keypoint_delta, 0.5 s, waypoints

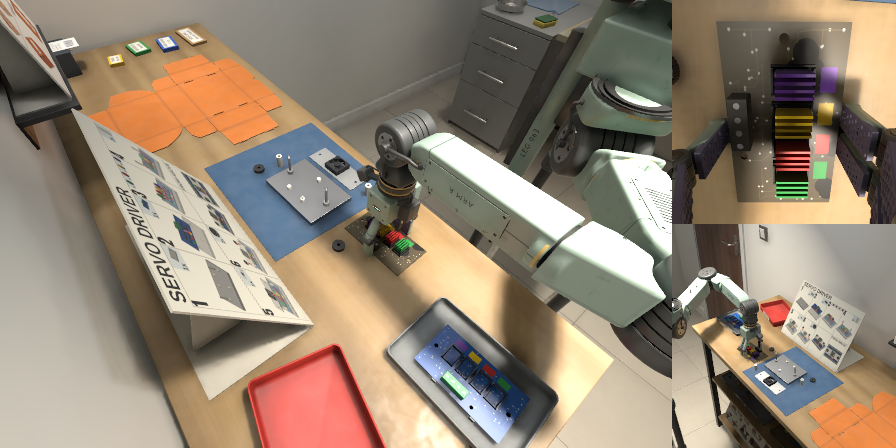R 106 554 409, 0 100 0, 76 0 65, 85. Base. Camera 564, 1 78 62, 100 -1 0

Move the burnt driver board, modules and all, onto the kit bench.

R500500500492500492509499507 B500500500
